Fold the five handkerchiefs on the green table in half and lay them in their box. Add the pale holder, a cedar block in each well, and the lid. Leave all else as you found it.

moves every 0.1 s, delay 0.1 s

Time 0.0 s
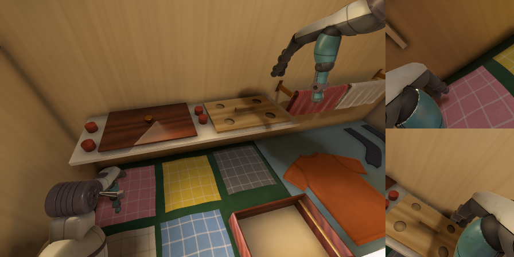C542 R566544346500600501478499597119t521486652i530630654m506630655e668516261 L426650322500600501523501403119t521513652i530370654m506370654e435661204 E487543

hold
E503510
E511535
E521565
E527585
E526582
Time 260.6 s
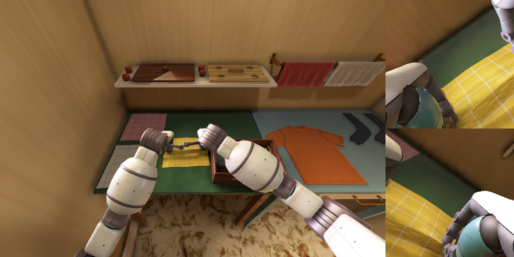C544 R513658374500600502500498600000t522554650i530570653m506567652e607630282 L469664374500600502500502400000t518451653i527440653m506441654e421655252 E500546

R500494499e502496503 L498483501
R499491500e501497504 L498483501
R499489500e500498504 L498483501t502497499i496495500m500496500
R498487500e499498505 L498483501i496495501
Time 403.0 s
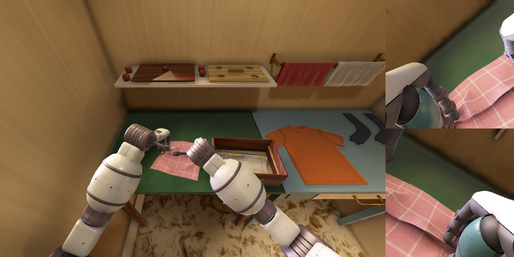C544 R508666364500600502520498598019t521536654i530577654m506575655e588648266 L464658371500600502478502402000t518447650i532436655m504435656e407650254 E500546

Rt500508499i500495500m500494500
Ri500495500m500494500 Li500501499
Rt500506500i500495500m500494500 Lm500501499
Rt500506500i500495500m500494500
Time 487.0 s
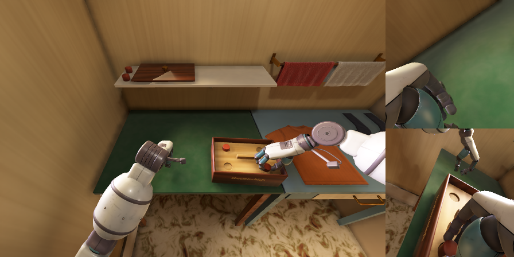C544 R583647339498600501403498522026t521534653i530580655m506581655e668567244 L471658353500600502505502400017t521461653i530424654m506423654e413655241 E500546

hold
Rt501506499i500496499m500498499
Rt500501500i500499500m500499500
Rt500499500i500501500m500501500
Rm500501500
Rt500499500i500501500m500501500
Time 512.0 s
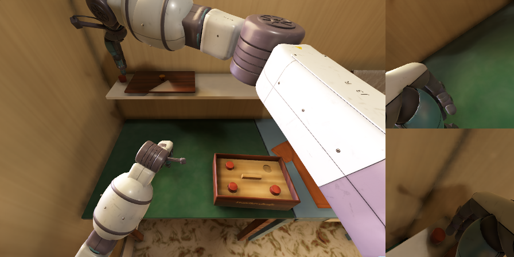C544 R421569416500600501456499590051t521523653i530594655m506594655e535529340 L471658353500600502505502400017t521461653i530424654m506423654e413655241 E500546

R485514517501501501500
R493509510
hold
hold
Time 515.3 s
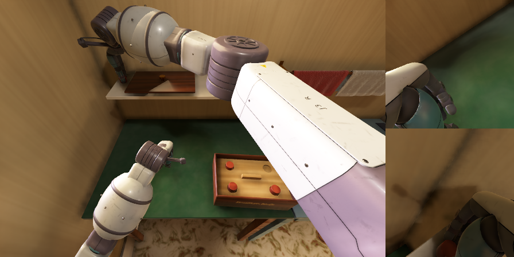C544 R414584424499600502457498590027t521532653i530580655m506579655e523538338 L471659353500600502505502400017t521461653i530424654m506423654e413655241 E500546

Rt501509498i500494498
Ri500493498m500497499
hold
Rt501509498
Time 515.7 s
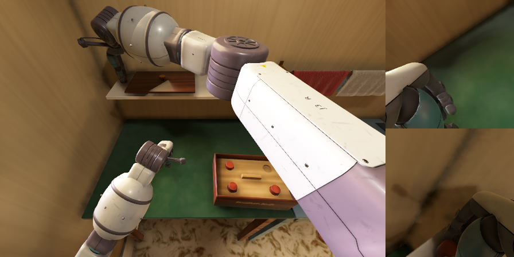C544 R414584424499600502457498590027t521532653i530580655m506579655e523538338 L471659353500600502505502400017t521461653i530424654m506423654e413655241 E500546

Ri499493498
hold
Rt502510498i499492498
hold
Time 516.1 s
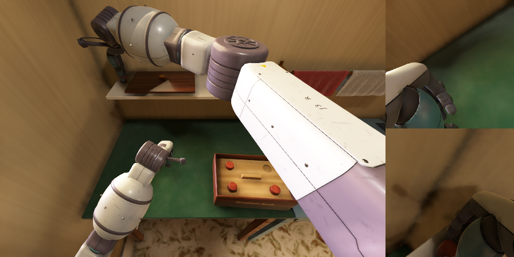C544 R414584424499600502457498590026t521532653i530580655m506579655e523538338 L471659353500600502505502400017t521461653i530424654m506423654e413655241 E500546

R500495500
R500486500t501511498m500497499e499489500
R501476499
R503470497
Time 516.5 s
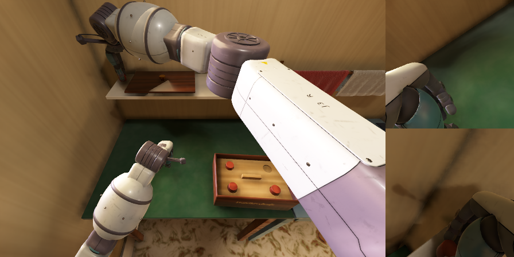C544 R414580424499600502457498590026t521533653i530580655m505579655e523536337 L471658353500600502505502400017t521461653i530424654m506423654e413655240 E500546

R512470490500499500500i500491498
R525473480500498500500t501512498
R536481472499497500500e555489508
R539488470499497500500t501512497e557492506
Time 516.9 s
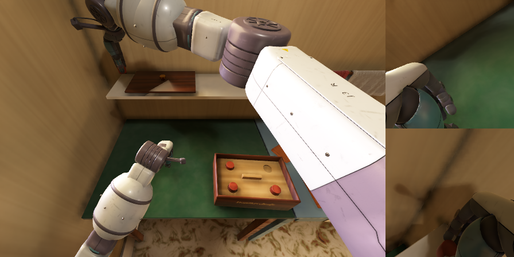C544 R421569419499600503455497589026t521533653i530580655m505579655e531530339 L471658353500600502505502400017t521461653i530424654m506423654e413655241 E500546

R537495470499497500500e555496503
R535500469499497500500
R535499469499496500500
R537499468499496499500
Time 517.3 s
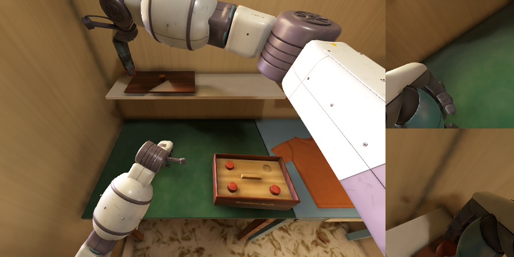C544 R435566407498600503452497587026t521533653i530580655m505579655e553528341 L471658353500600502505502400017t521461653i530424654m506423654e413655241 E500546

R539500468498497499500
R540499469498497500500e548498493
R540500471498496500500
R540500472499496500500
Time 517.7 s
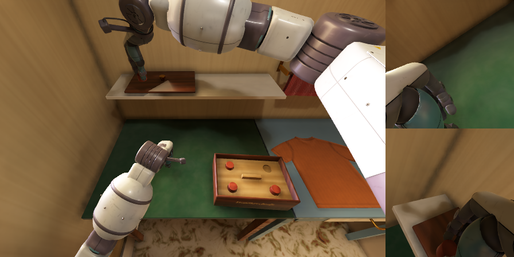C544 R450566394498600503448497585026t521533653i530580655m505579655e573529339 L471658353500600502505502400017t521461653i530424654m506423654e413655241 E500546

R540502474499496499500
R541501476499496499500
R542501478498495500500e543503485
R543502480498495500500e546503482
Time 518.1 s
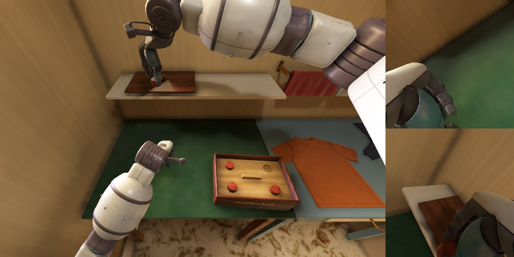C544 R467566384499600503443497582026t521533653i530580655m505579655e592530335 L471658353500600502505502400017t521461653i530424654m506423654e413655241 E500546

R545503481499495500500
R545504481499495500500
R546505482499494500500
R546506483499494499500e543507474
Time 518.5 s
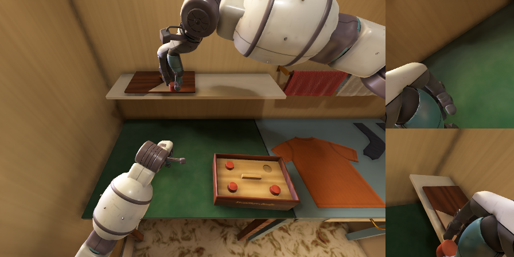C544 R484567376498600502437497578026t521533653i530580655m505579655e610532327 L471658353500600502505502400017t521461653i530424654m506423654e413655241 E500546

R546506484499494499500e544505471
R546506484499494500500e542506469
R546507485499494500500e540509468
R546507485499494500500e537509467
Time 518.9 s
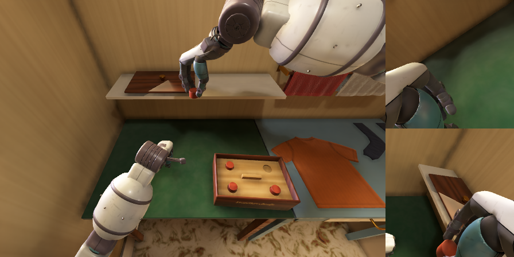C544 R503569370498600502431497572026t521533653i530580655m505579655e628535315 L471658353500600502505502400017t521461653i530424654m506423654e413655241 E500546

R544508485499494500500e536508465
R544508485499493500500e534507464
R543509486499493500500e532507463
R542511485499493500500
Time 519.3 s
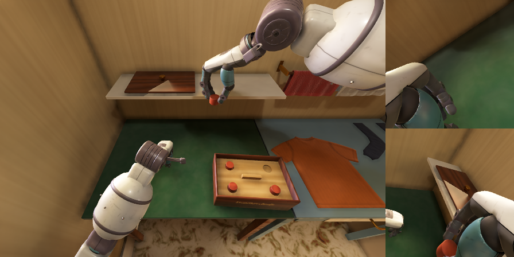C544 R521572363498600502424497565026t521533653i530580655m505579655e643539301 L471658353500600502505502400017t521461653i530424654m506423654e413655241 E500546

R542511486499494500500
R543516485499493500500
R543518486499493500500t502512498i499490497
R543520486500493500500
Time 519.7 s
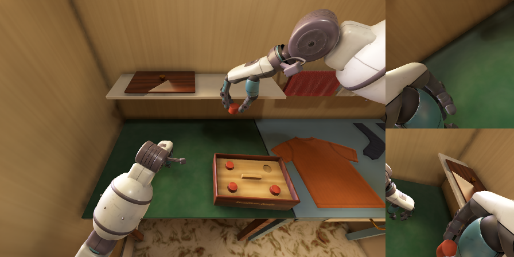C544 R538578357498600502419497558026t521533653i530580655m505579655e655543285 L471659353500600502505502400017t521461653i530424654m506423654e413655241 E500546

R542523487500493499500e520504460
R542526486499492499500e518503461
R540527487499492500500e516503462
R538530487499492500500
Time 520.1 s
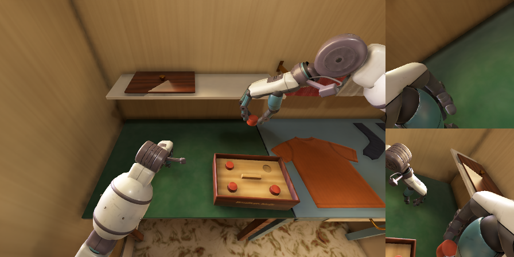C544 R555588352498600501413498549026t521533653i530580655m505578655e663545268 L471659353500600502505502400017t521461653i530424654m506423654e413655241 E500546

R536529488500492500500
R533531488499493500500
R531532488499493500500
R528534488500492500500
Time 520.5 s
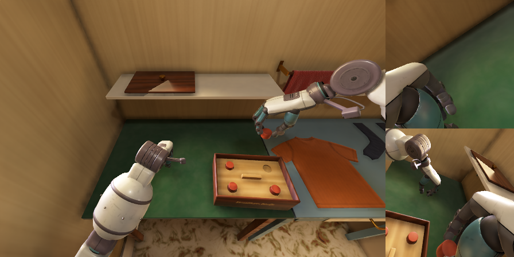C544 R569600347498600501408497540026t521533653i530580655m505578655e668547255 L471658353500600502505502400017t521461653i530424654m506423654e413655241 E500546

R526536488500491500500
R525539488500491499500
R522542489500492499500
R519544491499493500500
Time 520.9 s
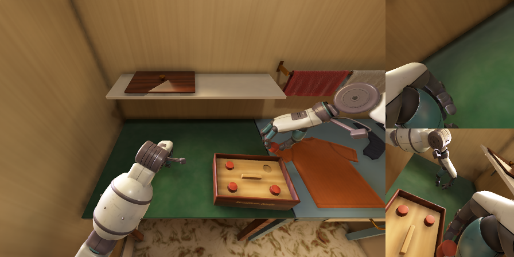C544 R580615342498600501404498528026t521533653i530580655m505578655e670548247 L471659353500600502505502400017t521461653i530424654m506423654e413655241 E500546

R512544493499495500500
R506542497
R501536499e498506507
R500529500e499504505
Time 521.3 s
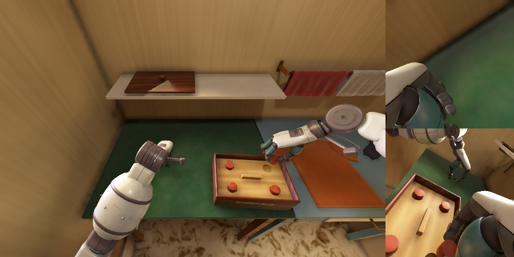C544 R584632340498600500403498522026t521533653i530580655m505578655e670551246 L471658353500600502505502400017t521461653i530424654m506423654e413655241 E500546

R500518500e499502504
hold
hold
hold
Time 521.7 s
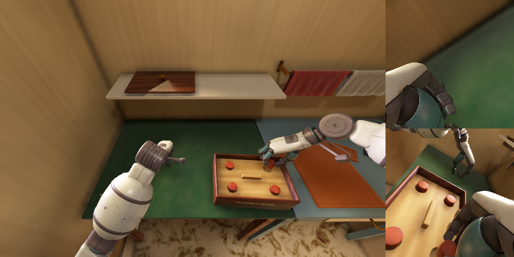C544 R585639340498600500403498522026t521533653i530580655m505578655e670552248 L471658353500600502505502400017t521461653i530424654m506423654e413655241 E500546

hold
R499502500
R499503500
R499505499
R500506499
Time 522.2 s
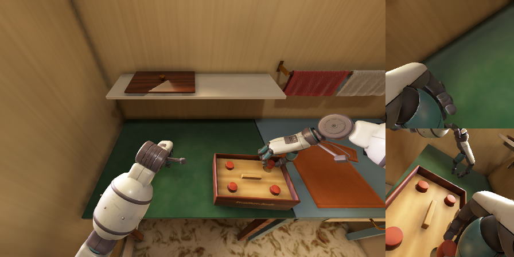C544 R584640340498600500403498523026t521533653i530580655m505578655e669552248 L471659353500600502505502400017t521461653i530424654m506423654e413655241 E500546

R500508499
R500508500
R500509500
R500508500
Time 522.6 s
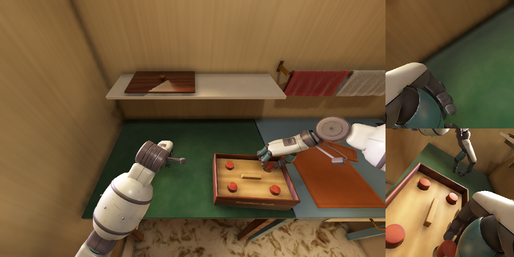C544 R584643340498600500403498523026t521533653i530580655m505578655e669553248 L471659353500600502505502400017t521461653i530424654m506423654e413655241 E500546

R500508500
R500507500
R500506500
R500504500
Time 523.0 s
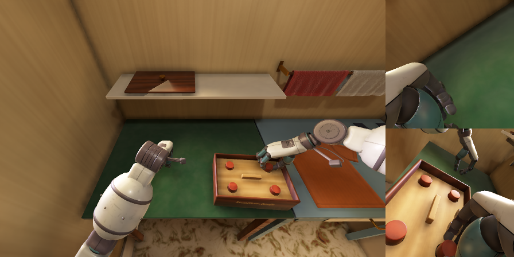C544 R584646340498600500403498523026t521533653i530580655m505578655e669554249 L471659353500600502505502400017t521461653i530424654m506423654e413655241 E500546

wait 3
Rt501506499i500495499m500499500
Rt500499500i500499500m500499500
Ri500501500m500501500
hold
Rt500500499i500501500m500502500
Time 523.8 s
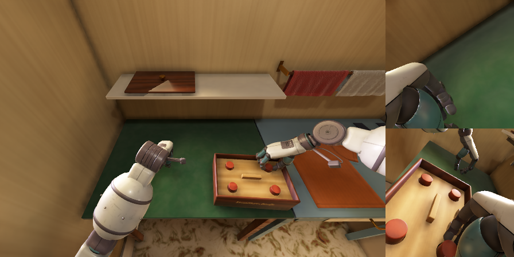C544 R584647340498600500403498523028t521531654i530581655m505579655e669555249 L471659353500600502505502400017t521461653i530424654m506423654e413655241 E500546

Rt500499500i500501500m500502500
Rt500495500i500506500m500505500
R500501500m500507500
Rt500498500
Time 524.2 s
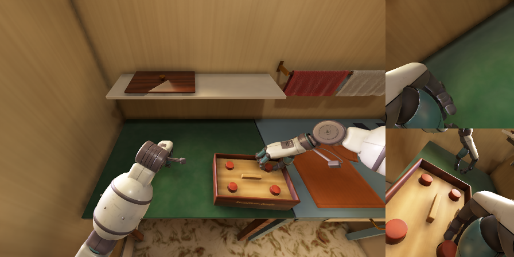C544 R584647340498600500403498523033t521529653i530583655m505582655e669555249 L471659353500600502505502400017t521461653i530424654m506423654e413655241 E500546

Rt500502500i500501500
Rm501500500
hold
hold
hold
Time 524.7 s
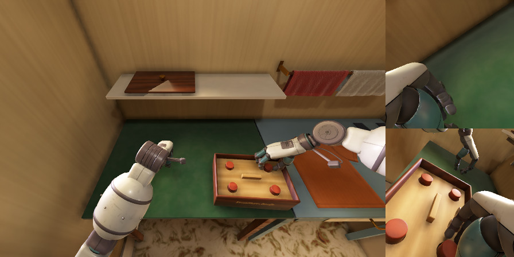C544 R584647340498600500403498523037t521529653i530587655m506587655e669555249 L471659353500600502505502400017t521461653i530424654m506423654e413655241 E500546

R500491500
R500480500
R500468500
R499462500
R497456502
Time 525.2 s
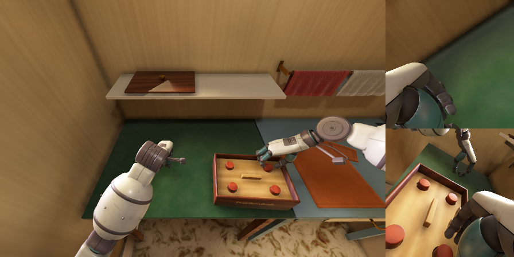C544 R584640340498600500403498523037t521529653i530587655m506587655e669553247 L471659353500600502505502400017t521461653i530424654m506423654e413655241 E500546

R493454504500502500500t500499500i500501500m500501500
R487453508500504500500t500496500i500504500m500505500
R481453510500505500500t500495500
R477454513500506500500e497493515
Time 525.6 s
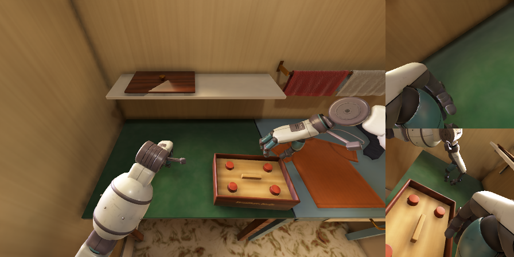C544 R581622341498600501403498525040t521528653i530588655m506588655e670549246 L471659353500600502505502400017t521461653i530424654m506423654e413655241 E500546

R474456514500507500500
R473459515500507500500
R472462514500506500500
R471464515500506500500
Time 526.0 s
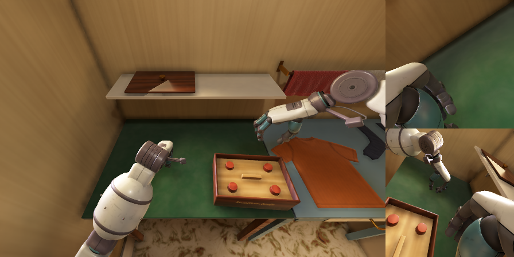C544 R572603346498600501406498534047t521524653i530591655m506592655e669547253 L471659353500600502505502400017t521461653i530424654m506423654e413655241 E500546

R470465516500506501500
R467467517500506500500
R465466518500506500500e487492535
R462468520500506500500e483490540
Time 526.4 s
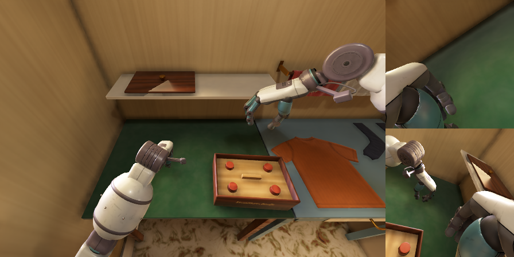C544 R559589353498600501409498542047t521524653i530591655m506592655e665546265 L471658353500600502505502400017t521461653i530424654m506423654e413655241 E500546

R461470521500506500500e481490540
R460474521500506500500e478492542
R460476522501506500500e477492540
R460483522501505500500e474493540
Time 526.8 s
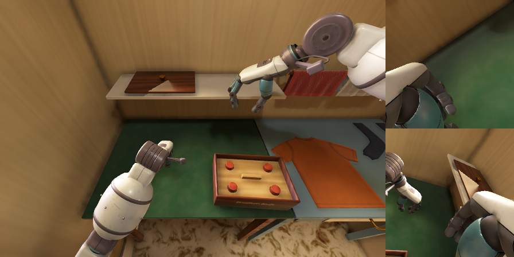C544 R544577361498600500413498549047t521524653i530591655m506592655e657542282 L471658353500600502505502400017t521461653i530424654m506423654e413655241 E500546

R460484524501504500500e473492538
R461490525501504500500e471492537
R460494525501504500500e470494536
R460494526501503500500e468494535
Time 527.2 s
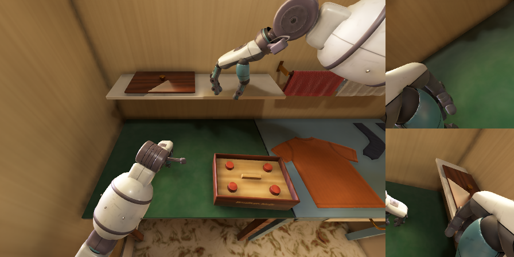C544 R528571370499600501416499555047t521524653i530591655m506592655e645539298 L471659353500600502505502400017t521461653i530424654m506423654e413655241 E500546

R460494527501503500500e466494534
R460495529501503500500e464495533
R459496530501503501500e462495532
R459496531501503501500e461495530
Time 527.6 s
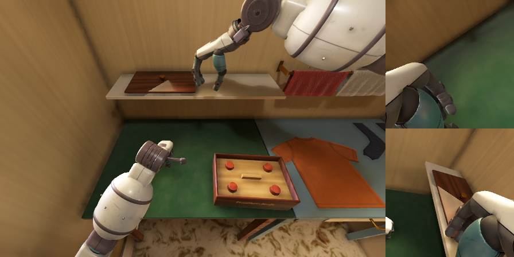C544 R511568381499600501419499559047t521524653i530591655m506592655e631537312 L471659353500600502505502400017t521461653i530424654m506423654e413655241 E500546

R459496531e460495528
R460497531501502500500e458495527
R460499532501502500500e458496525
R461500532501502500500e457497523
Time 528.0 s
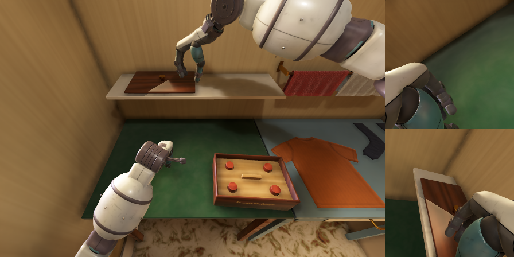C544 R495566394498600501421498561047t521524653i530591655m506592655e615535324 L471659353500600502505502400017t521461653i530424654m506423654e413655241 E500546

R462500532501502500500e458497520
R463503532501502500500e457498518
R464508532501502500500e457502517
R466511531e459504514
